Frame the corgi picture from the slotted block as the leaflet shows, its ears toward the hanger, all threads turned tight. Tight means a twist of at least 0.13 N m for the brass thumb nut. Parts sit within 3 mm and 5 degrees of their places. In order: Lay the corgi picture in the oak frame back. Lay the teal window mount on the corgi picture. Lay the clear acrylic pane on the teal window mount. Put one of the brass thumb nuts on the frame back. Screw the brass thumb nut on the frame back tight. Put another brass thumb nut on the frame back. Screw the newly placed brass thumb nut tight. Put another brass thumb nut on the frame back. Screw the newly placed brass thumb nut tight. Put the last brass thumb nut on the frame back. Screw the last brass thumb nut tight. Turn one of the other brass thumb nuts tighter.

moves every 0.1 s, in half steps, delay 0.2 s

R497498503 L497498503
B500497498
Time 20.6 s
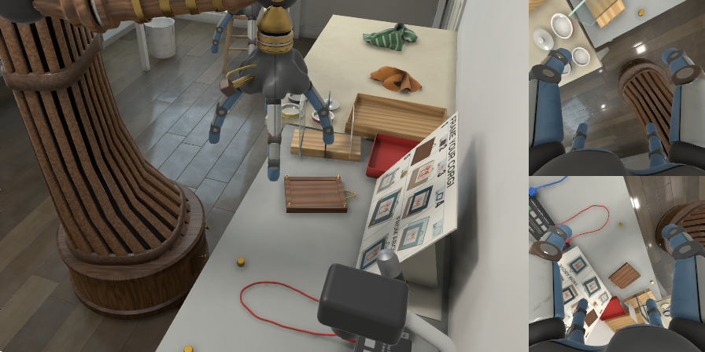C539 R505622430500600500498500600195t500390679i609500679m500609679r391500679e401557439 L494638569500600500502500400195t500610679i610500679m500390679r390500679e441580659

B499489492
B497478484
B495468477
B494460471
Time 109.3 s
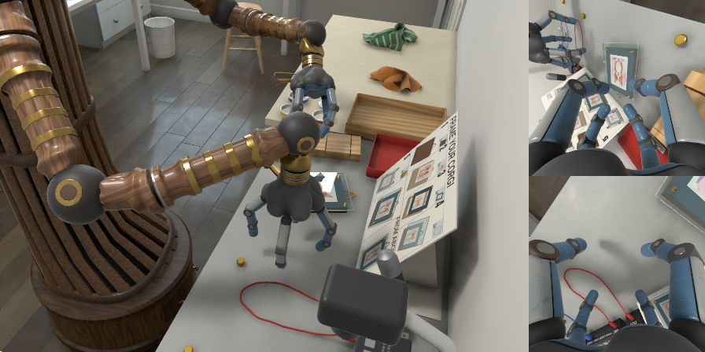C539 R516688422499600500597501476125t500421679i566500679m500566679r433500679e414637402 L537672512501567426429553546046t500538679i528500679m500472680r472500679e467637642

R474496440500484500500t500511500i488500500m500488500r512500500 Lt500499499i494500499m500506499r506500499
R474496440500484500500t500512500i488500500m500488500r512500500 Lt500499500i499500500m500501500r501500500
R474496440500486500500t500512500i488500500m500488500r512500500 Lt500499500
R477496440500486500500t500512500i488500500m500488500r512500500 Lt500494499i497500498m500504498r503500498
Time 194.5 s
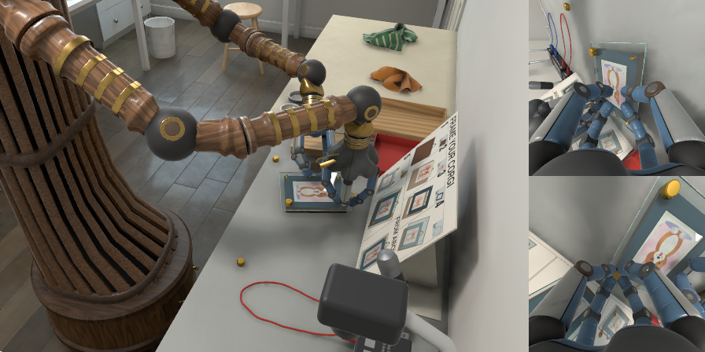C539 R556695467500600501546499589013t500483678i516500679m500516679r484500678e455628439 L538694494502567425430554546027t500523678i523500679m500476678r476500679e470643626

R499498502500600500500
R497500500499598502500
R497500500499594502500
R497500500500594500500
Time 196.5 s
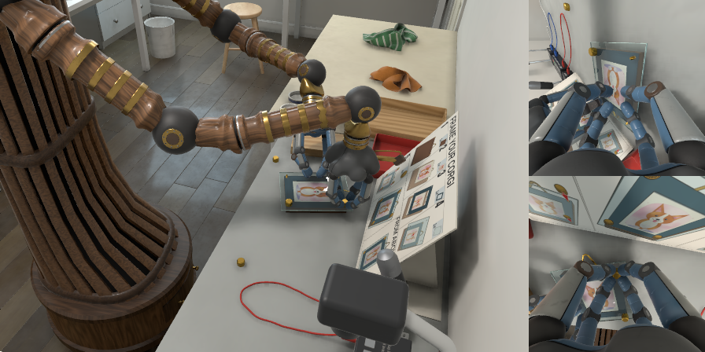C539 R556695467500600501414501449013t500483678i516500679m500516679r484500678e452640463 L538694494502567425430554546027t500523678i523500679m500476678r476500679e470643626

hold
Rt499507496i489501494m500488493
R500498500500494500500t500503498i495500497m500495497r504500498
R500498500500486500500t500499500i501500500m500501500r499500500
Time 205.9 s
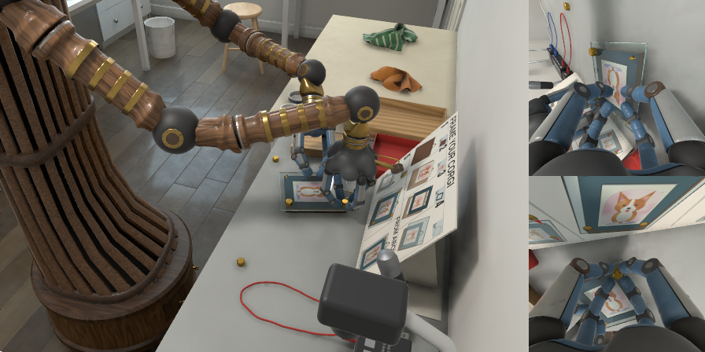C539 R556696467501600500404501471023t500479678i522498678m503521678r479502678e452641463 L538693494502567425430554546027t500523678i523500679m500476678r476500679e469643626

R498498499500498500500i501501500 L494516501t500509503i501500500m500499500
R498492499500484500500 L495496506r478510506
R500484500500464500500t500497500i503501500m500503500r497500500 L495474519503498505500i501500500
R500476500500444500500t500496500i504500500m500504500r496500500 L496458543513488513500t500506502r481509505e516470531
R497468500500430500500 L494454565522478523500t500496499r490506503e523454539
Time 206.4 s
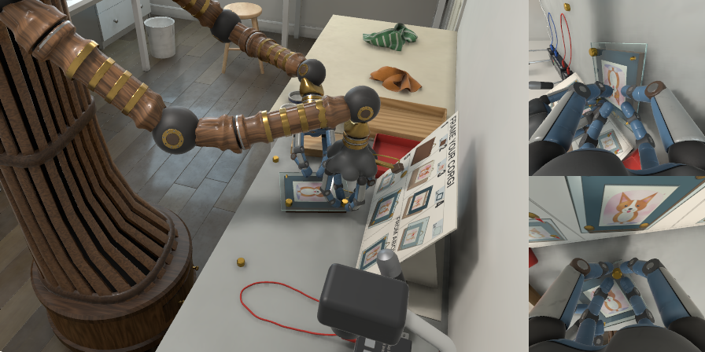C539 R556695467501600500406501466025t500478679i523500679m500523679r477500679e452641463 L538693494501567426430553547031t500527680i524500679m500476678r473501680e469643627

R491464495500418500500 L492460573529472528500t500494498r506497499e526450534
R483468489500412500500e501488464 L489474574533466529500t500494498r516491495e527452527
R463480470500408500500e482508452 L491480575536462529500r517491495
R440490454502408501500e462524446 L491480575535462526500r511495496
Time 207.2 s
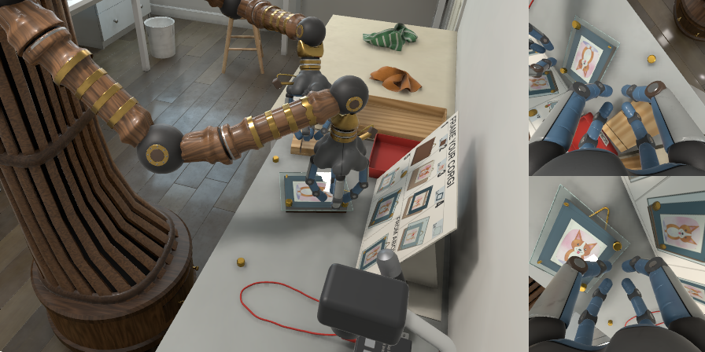C539 R543686456501600500508500400033t500474679i526500679m500526679r473500679e440647444 L535681526501591460402508516030t500525679i525500679m500475678r474500679e477624642

R423502440500412503500e442520451 L493484566532460511500
R427502444500418503500e445512447 L493486556529464508500
R427502444500418503500e444504436 L494488552526468506500
R424502441500416503500e437500431 L495488547523472503500
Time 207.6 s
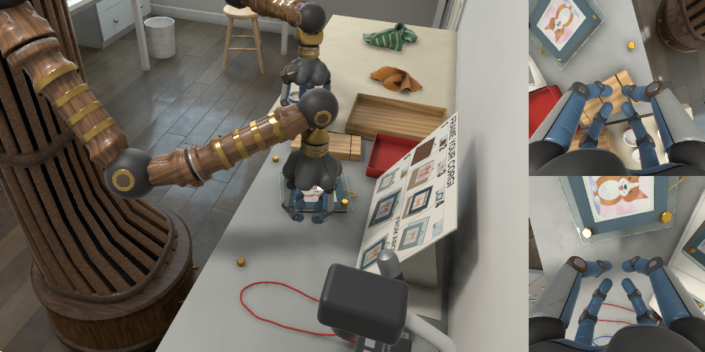C539 R526687444501600500569499428033t500474679i526500679m500526679r473500679e426653433 L533678541500598482401498486030t500525679i525500679m500475678r474500679e481617644

R424502441500416503500e435498437 L494490539519476502500
R427500444500418503500e439496445 L495490532516480503500
R434500449500426503500e442484438 L496494520512488502500
R441500455500434503500e444462416 L498498509
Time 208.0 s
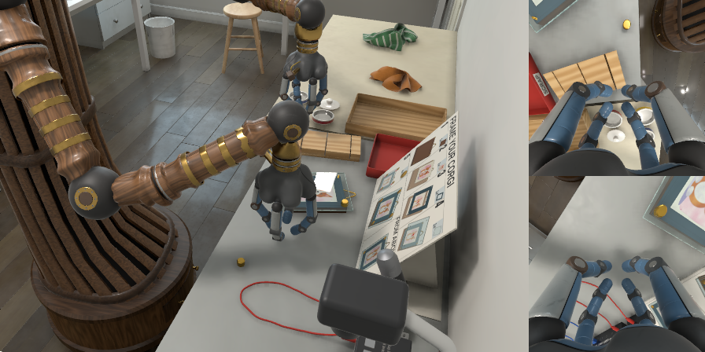C539 R512687433501600500597499475033t500474679i526500679m500526679r473500679e414654422 L532676550500600496405498468030t500525679i525500679m500475678r475500679e482615644

R448504460500442503500e448448409
R455508463502450501500e453444415
R467518474502464501500e465450435
R480526486502482501500e481462456
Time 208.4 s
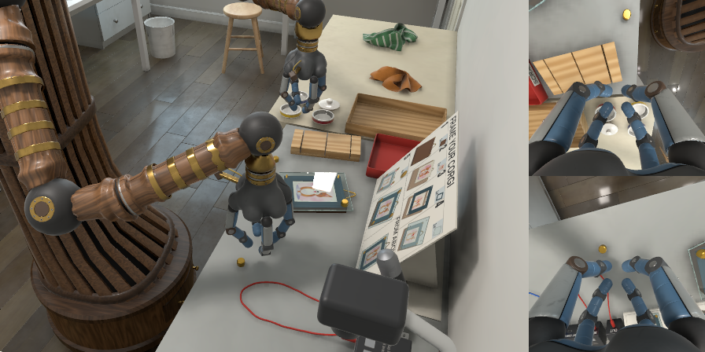C539 R498688422501600499595499532033t500474679i526500679m500526679r473500679e398645402 L532675553499600500407499463030t500525679i525500679m500475678r475500679e482613644

R491524495502494501500e495476475
hold
hold
hold
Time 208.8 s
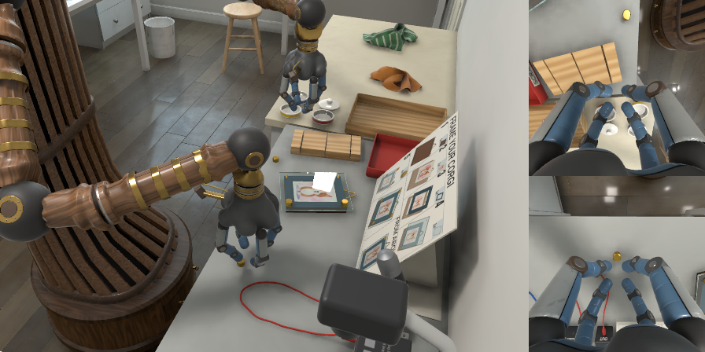C539 R495693419500600500590500544033t500474679i526500679m500526679r473500679e394640396 L532675553499600501407499463030t500525679i525500679m500475678r475500679e483613644

hold
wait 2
L499500504
hold
hold
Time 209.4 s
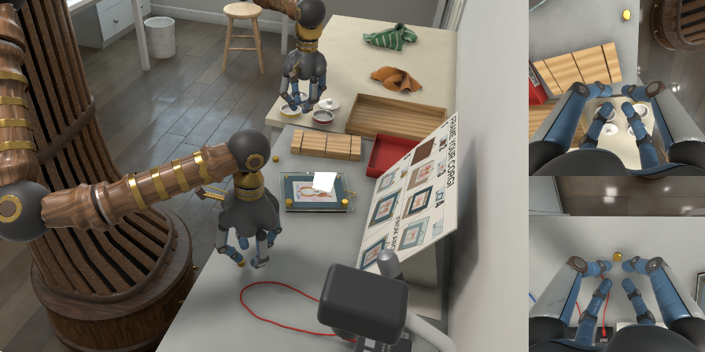C539 R495693419500600500590500544033t500474679i526500679m500526679r473500679e394640396 L532675553499600501407499463030t500525679i525500679m500475678r475500679e483613644

R496498502t500501500m500499500r501500500
R487506507t500503499i497500499m500497499r503500499e495490491
R476516511t500506498i493500497m500492497r508500497e487482481
R474524510t500500501i499500500m499500500r500499500e485492490
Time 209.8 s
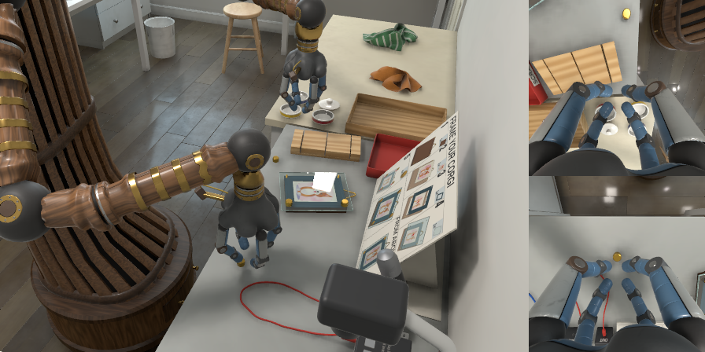C539 R495693420500600500590500543032t500474679i526500679m500526679r474500679e393639395 L532675553499600501407499463030t500525679i525500679m500475678r475500679e482613644

R481528508t500498501m500502501
R489528507500500500500
R495526503t500503500i499500501m500499501r501500501
R497514500499498502500t500506500i496500501m500496501r504500501
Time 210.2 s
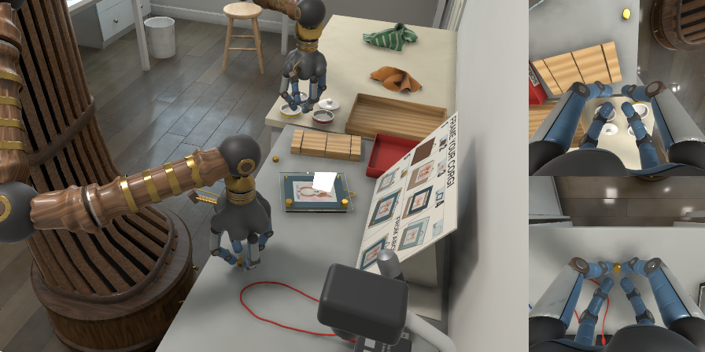C539 R490698421500600500590500544028t500476679i524500678m500524678r476500678e390639394 L532675553499600501407499463030t500525679i525500679m500475678r475500679e482613644

Rm500495500r505500500
R499500502t500505500i494500500m500494500r506500500
R499500502500502500500t500506500i494500500m500494500r506500500
R500500500500500500500t500506500i494500500m500494500r506500500
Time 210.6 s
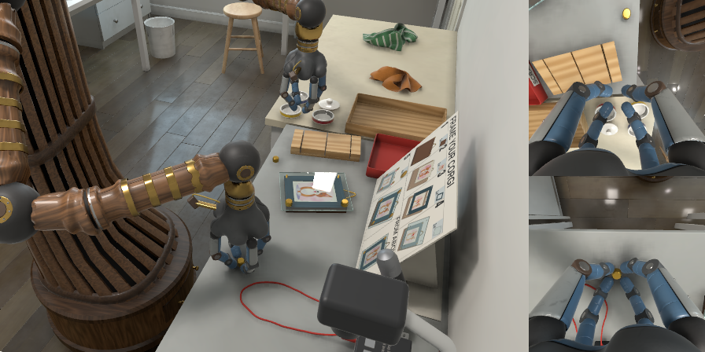C539 R490701421500600500590501544020t500481679i521500679m500521679r479500679e389640395 L532675554499600501407499463030t500525679i525500679m500475678r475500679e482613644

Rt500501499i494500499m500499499r506500499
Rt500503498i496500498m500496498r504500498
R497498500500502500500t500507496i492500495m499491495r508500495
R497478500t500510495i488500493m499487493r512500493
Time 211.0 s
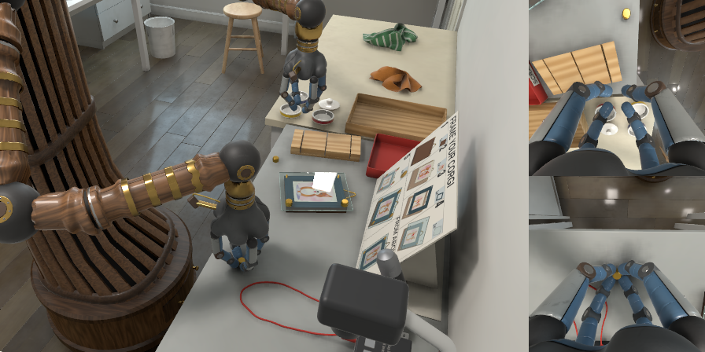C539 R490701421500600500590500544015t500483680i517500680m500518680r483500680e390640395 L532675554499600501407499463030t500525679i525500679m500475678r475500679e482613644

R503454505500496500500i487500493m500486493r513500493
R520442526500474500500
R542448550500448500500
R561466570500428500500e593446490
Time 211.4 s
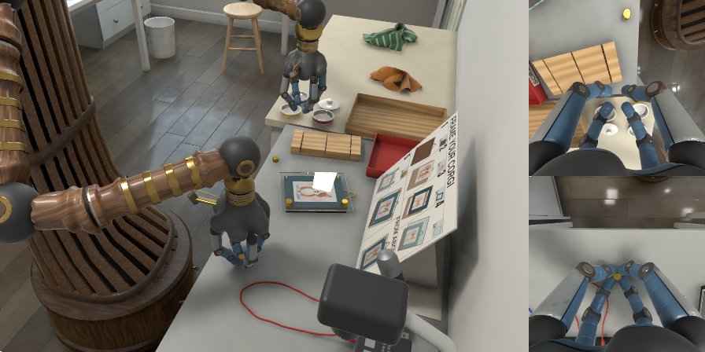C539 R490697422500600500589500545013t500485679i516500679m500517679r484500679e390639394 L532675553499600501407499463030t500525679i525500679m500475678r475500679e482613644

R572482582500414500500e605444500
R574490586500408500500e608448513
R575490589501408498500e608450523
R575488589501408498500
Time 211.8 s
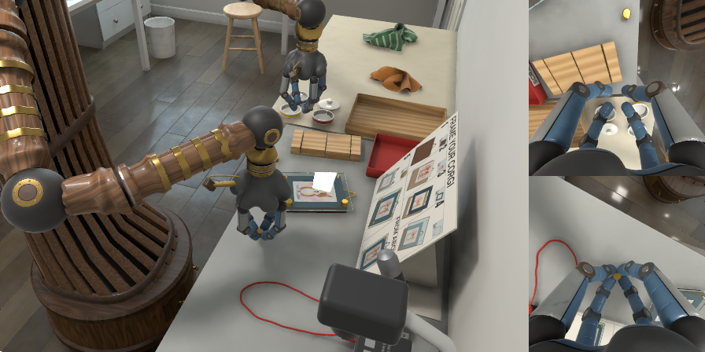C539 R505689438499600499549501587012t500485679i516500679m500517679r484500679e414625393 L532675553499600501407499463030t500525679i525500679m500475678r475500679e482613644

R574488586501408498500
R574490586501408498500
R576490587501408498500
R577490586501408498500e592454567
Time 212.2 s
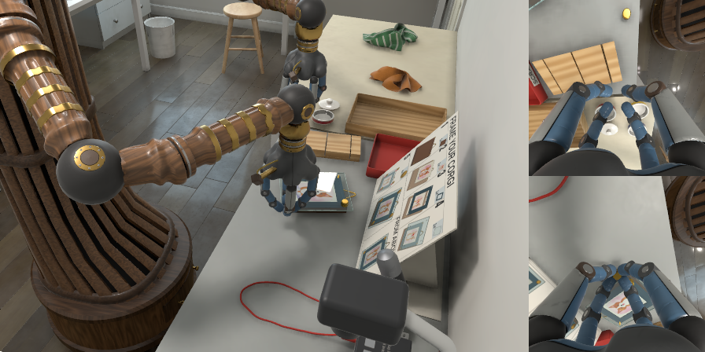C539 R521687457499600499481500598012t500485679i516500679m500517679r484500679e437615402 L532675553499600501407499463030t500525679i525500679m500475678r475500679e482613644

R576490585503410497500e586456572
R569490580503414497500e578462576
R564492573501420498500
R558492565500428497500
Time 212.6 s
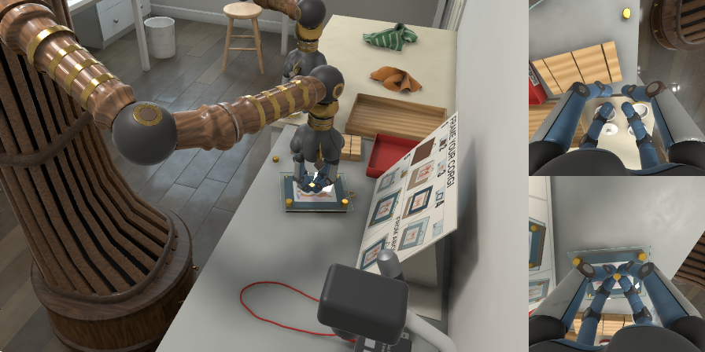C539 R538686476499600500423499564012t500485679i516500679m500517679r484500679e456605417 L532675554499600501407499463030t500525679i525500679m500475678r475500679e482613644

R551494557501436496500
R543494548503446497500
R537496540501454498500
R527502530500466497500
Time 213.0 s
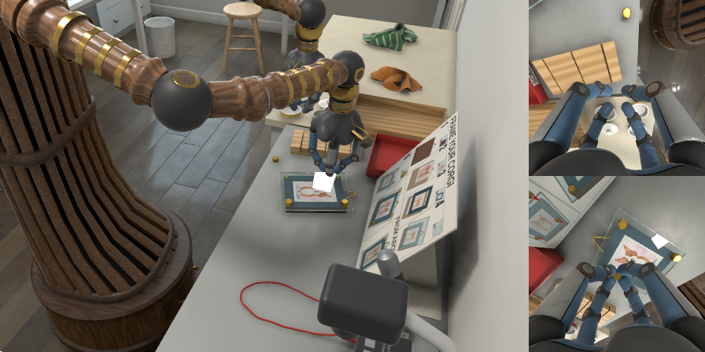C539 R551684490499600500401499516012t500485679i516500679m500517679r484500679e466600433 L532675554499600501407499463030t500525679i525500679m500475678r475500679e482613644

R518506519500476497500
R508504509501488498500
R500500503501496498500
hold
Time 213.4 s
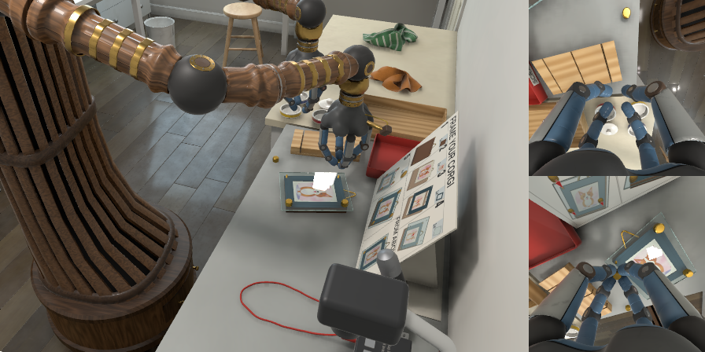C539 R556685496499600499400499492012t500485679i516500679m500517679r484500679e469599440 L532675554499600500407499463030t500525679i525500679m500475678r475500679e482613644

hold
R497498497
hold
R497498497e505494507
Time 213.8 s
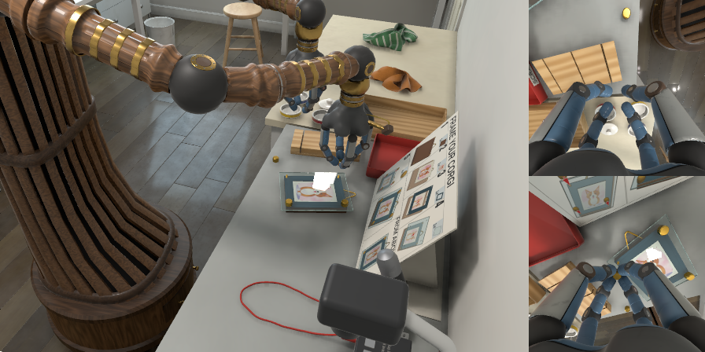C539 R557685496500600500400500492012t500485679i516500679m500517679r484500679e469599440 L532675554499600500407499463030t500525679i525500679m500475678r475500679e482613644

R497498495
hold
hold
R497498500
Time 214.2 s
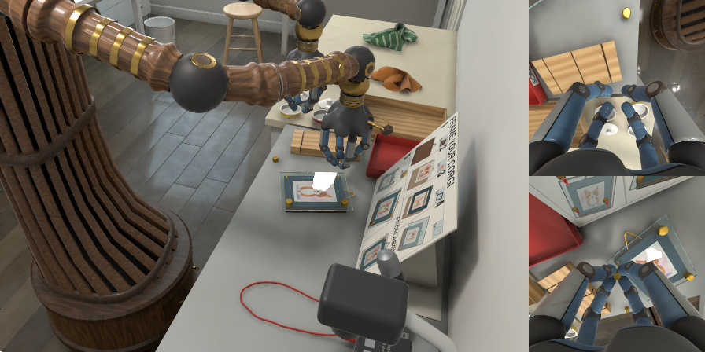C539 R556685496500600500400500492012t500485679i516500679m500517679r484500679e469599439 L532675554499600500407499463030t500525679i525500679m500475678r475500679e482613644

Ri488501493m499486492r513499493
R497504500500492500500
R496514499500478500500
R494520501500468500500
R494522501501464498500
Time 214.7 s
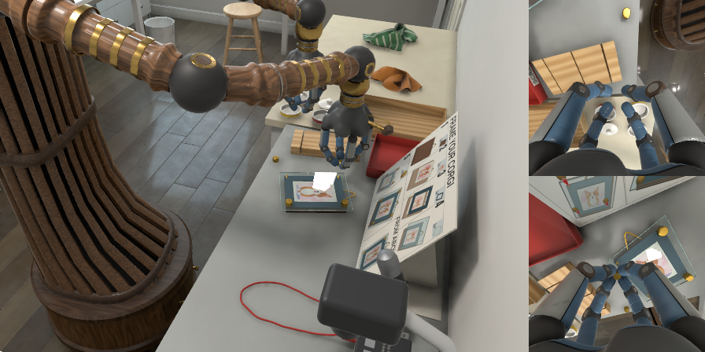C539 R556686496500600500401500487012t500485679i516500679m500517679r484499679e469599440 L532675554499600500407499463030t500525679i525500679m500475678r475500679e482613644

R496524499501470498500
R497524497498482499500
R497522500500490500500
R497518500
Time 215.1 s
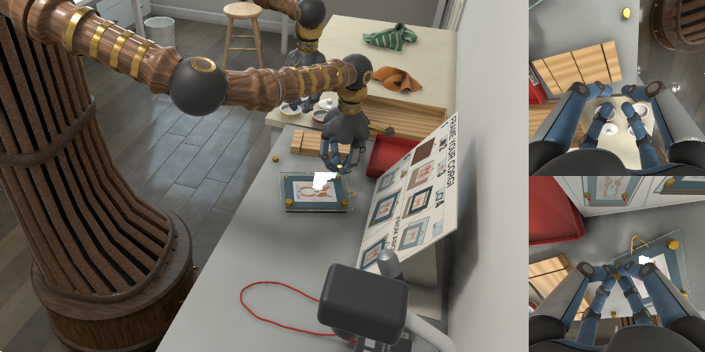C539 R556691496500600500406500466012t500485679i516500679m500517679r484499679e469601440 L532675554499600500407499463030t500525679i525500679m500475678r475500679e482613644

R496512499501522498500e497524513
R497506497500562497500e491538514
R495506496500590500500
R495504496500598500500
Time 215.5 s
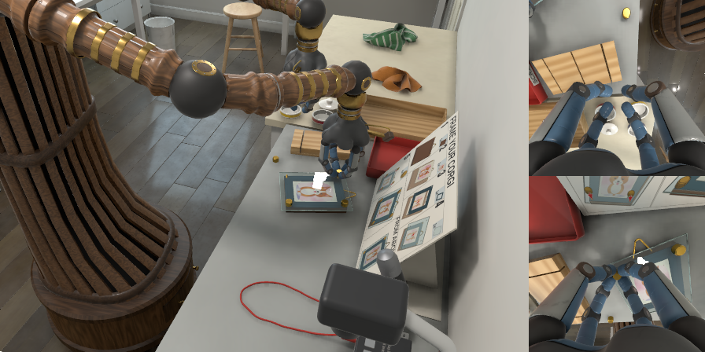C539 R556694496500600500403500474012t500485679i516500678m500516679r484499679e468606442 L532675554499600500407499463030t500525679i525500679m500475678r475500679e482613644

R497506497500600500500i489500494m500487493r513501492
R497500497500600500500
R497500497500598500500
R496500499500598500500
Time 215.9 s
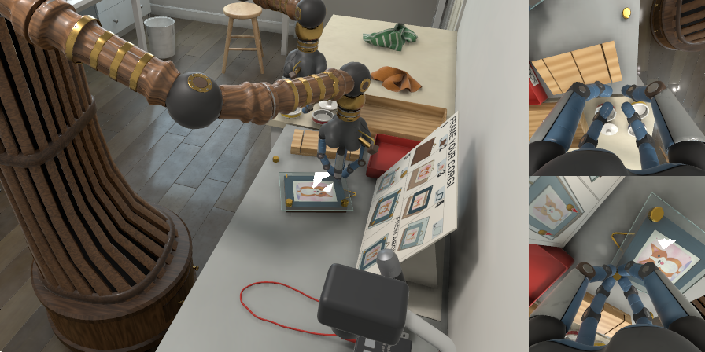C539 R556695496500600500411500545012t500485679i516500679m500517679r484500679e466611443 L532676554499600500407499463030t500525679i525500679m500475678r475500679e482613644

R496500499500598500500r512499494e499512514
R496500499500598500500
R496500499500598500500
R496500499500598500500
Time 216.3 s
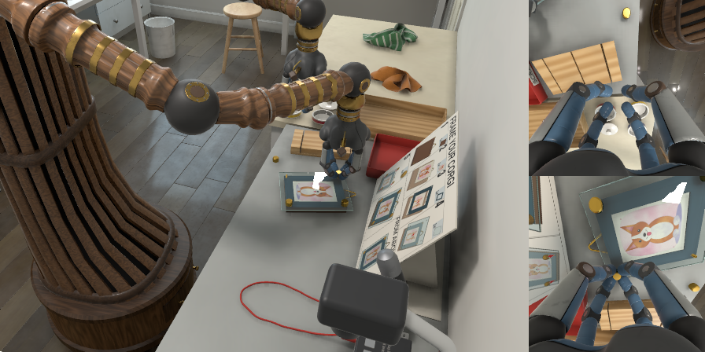C539 R556695496500600500464500593012t500485679i516500679m501517679r484500679e464615444 L532675554499600500407499463030t500525679i525500679m500475678r475500679e482613644

R496500499500598500500e500512516
R496500499500598500500
R496500499500598500500
R496500499500596500500
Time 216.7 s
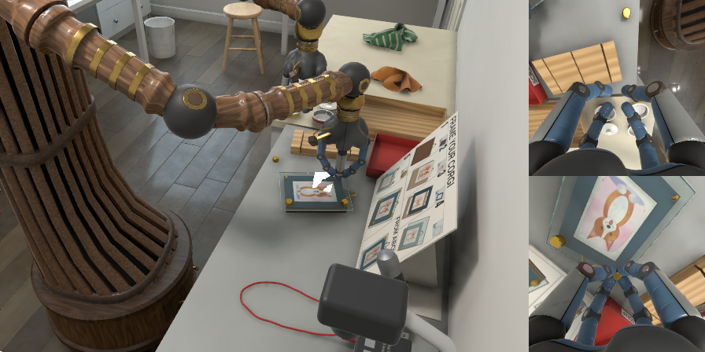C539 R556695496500600500537500593012t500485679i516500679m501517679r484500679e463619446 L532675554499600500407499463030t500525679i525500679m500475678r475500679e482613644

R496500499500596500500e499512517
R496500499500598500500
R496500499500598500500
R496500499500598500500
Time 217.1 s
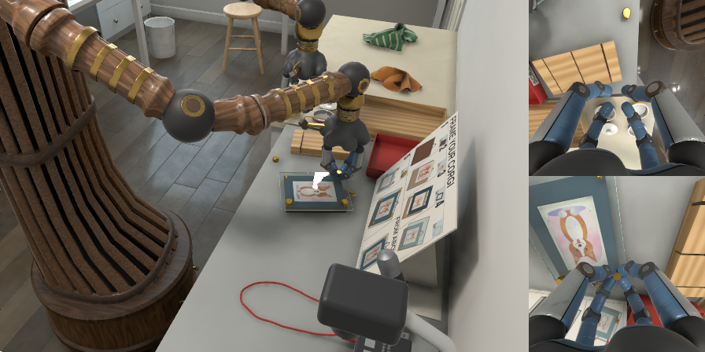C539 R556695496500600500590500544012t500485679i516500679m501517679r484500679e462623449 L532675554499600500407499463030t500525679i525500679m500475678r475500679e482613644

R497500500500598500500e496512520
R497500500501596498500
R497500500501598498500
R497498500500600500500e500510523
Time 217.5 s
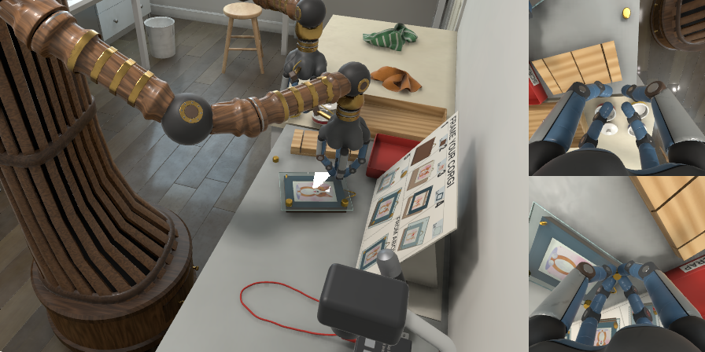C539 R556695496500600500598500480012t500485679i516500679m501517679r484500679e461626451 L532675554499600500407499463030t500525679i525500679m500475678r475500679e482613644

R497500500500602500500
R498500499500602500500
R498498499500602500500e500508523
R498500499498602499500
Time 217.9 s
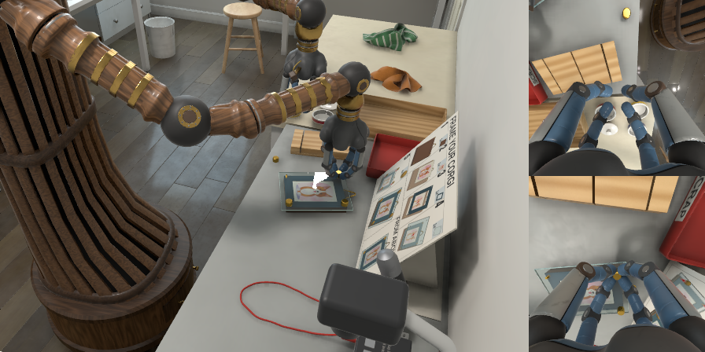C539 R556695496500600500549500413012t500485679i516500679m501517679r484500679e459630456 L532675554499600500407499463030t500525679i525500679m500475678r475500679e482613644

R498498499498602499500
R498498499500602500500e500506523
R498500499501592498500
R497498500498554499500
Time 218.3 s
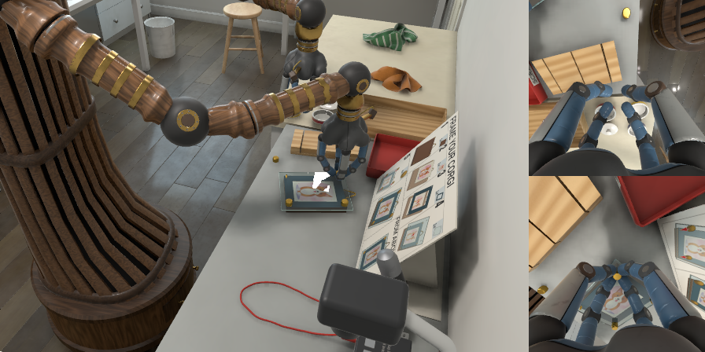C539 R556695496500600500474500403012t500485679i516500679m501517679r484500679e458633460 L532675554499600500407499463030t500525679i525500679m500475678r475500679e482613644

R496498499
hold
Ri489502494m498486493r512498493
Rt500506497i492501496m498490495r509499495
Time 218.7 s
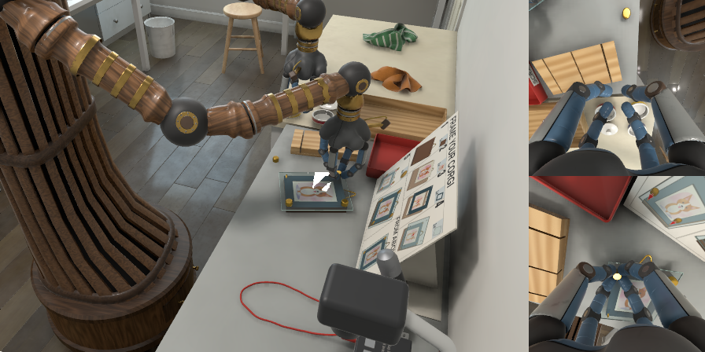C539 R556695496500600500444500417012t500485679i516500679m501517679r484500679e457634462 L532675554499600500407499463030t500525679i525500679m500475678r475500679e482613644

Rt500502499i498500499m500497499r503500499
R498500499500496500500t500499500i501500500m500501500r499500500
R496500499500486500500t500499500i501500500m500501500r499500500
R496500499500470500500t500498500i502500500m500502500r498500500
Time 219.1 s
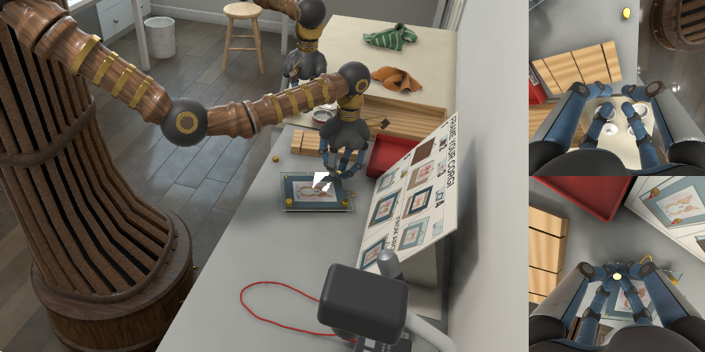C539 R556695496500600500444500417014t500484679i517500679m501517679r483500679e457634462 L532675554499600500407499463030t500525679i525500679m500475678r475500679e482613644

R497500497500438500500t500498500i502500500m500502500r497500500
R497498497500410500500t500494499i505500499m500506499r495500500e511480483
R497498497500400500500m500504499
R498498499502398501500i503500500m500502500
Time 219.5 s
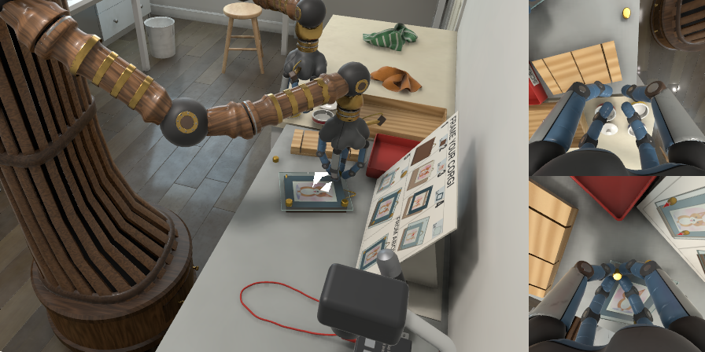C539 R556696496500600499467499406018t500482679i519500679m501519679r481499679e457634461 L532675554499600500407499463030t500525679i525500679m500475678r475500679e482613644

R498498499502398501500t500499500e513478484
R498496499500398500500
R497498497500400500500t500501500
R497496500502400501500e513474487
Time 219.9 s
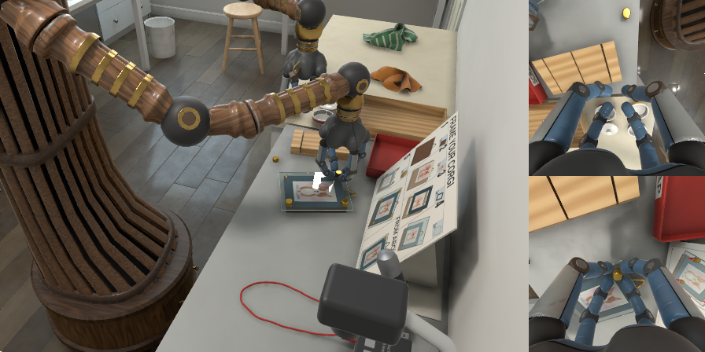C539 R556696496500600499551499414027t500477679i523500679m501523679r478499679e459630455 L532676554499600500407499463030t500525679i525500679m500475678r475500679e482613644

R497496497502402501500
R498498496502404501500
R497498500502402501500
R498498499500402500500e512476492
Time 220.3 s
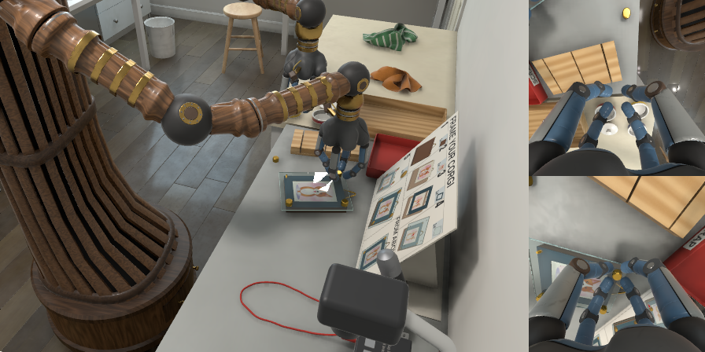C539 R556696496500600499596500472025t500477679i523500679m501523679r477499679e461626451 L532675554499600500407499463030t500525679i525500679m500475678r475500679e482613644

R498498499500402500500
R497496497500402500500e514470489
R496498499502402501500
R498496499502404501500e513472493
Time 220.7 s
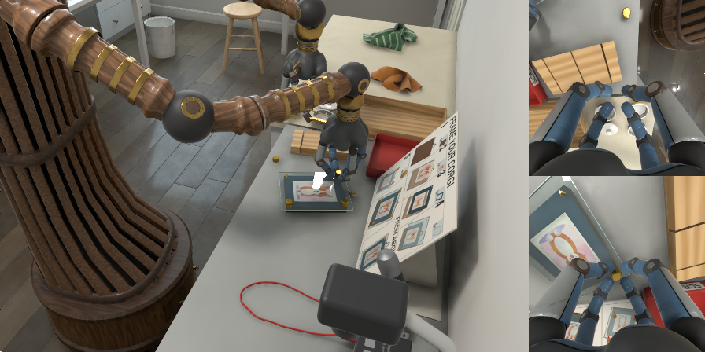C539 R556696496500600499593500536025t500478679i523500679m501523679r477499679e462623449 L532675554499600500407499463030t500525679i525500679m500475678r475500679e482613644

R497498497502404501500
R498496499500402500500
R496498499500402500500
R497498500500402500500e510478500
